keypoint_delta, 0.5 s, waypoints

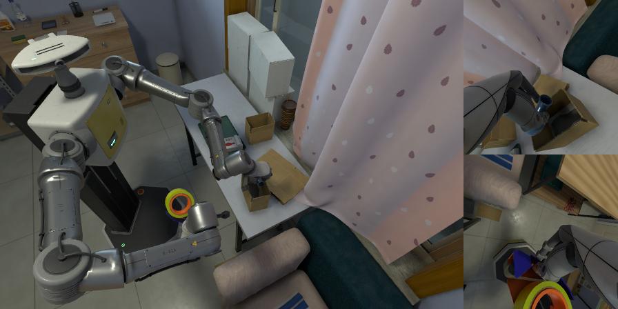R -156 880 366, -32 64 70, -20 68 -71, 0, tips 17 42 133, 24 56 136, 6 56 134, -11 55 131. L 116 933 581, -8 98 18, -96 -3 -27, 4, tips 16 -36 133, 17 -64 134, 7 -48 68, -11 -47 60. Base. Camera 1881, 0 79 61, 100 0 0

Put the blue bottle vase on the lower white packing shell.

R500499500500501500500501500t494535481i496479489m500496498r500494498 L501568498503499505495499502t505474490i503523490m500500501r500501500 B500500500
